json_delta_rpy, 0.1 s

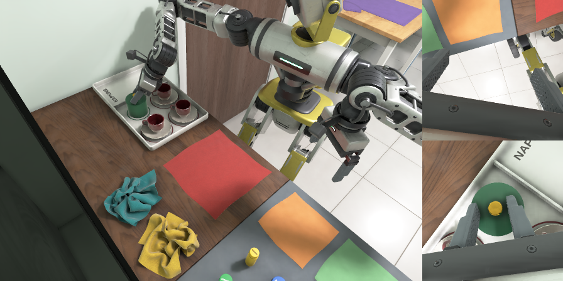R 369 -424 85, 36 -44 -82, -77 -64 0, 37. L 303 218 222, 0 0 -100, -63 -78 0, 110. Base. Camera 813 236 750, -53 -38 -76, -63 78 5

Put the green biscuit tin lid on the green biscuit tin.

{"right": {"position": {"x": -2.6, "y": 2.7, "z": 4.8}}}
